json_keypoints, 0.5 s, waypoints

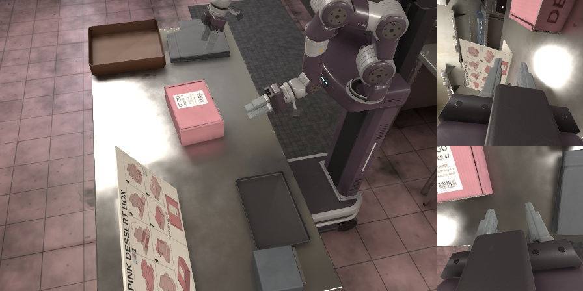R 528 -202 201, 31 3 -95, 10 -99 1, 50. L 457 154 150, 94 9 -34, -34 -3 -94, 29. Base. Camera 790 1061 1086, -16 -63 -76, -97 23 1
{"right": {"points": [490.9, -205.1, 315.0, 524.5, -167.1, 200.7, 531.6, -237.0, 201.1]}, "left": {"points": [344.2, 143.1, 190.9, 448.4, 153.7, 127.3, 464.9, 155.1, 173.4]}, "base": [0.0, 0.0, 0.000]}

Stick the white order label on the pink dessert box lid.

{"done": true}
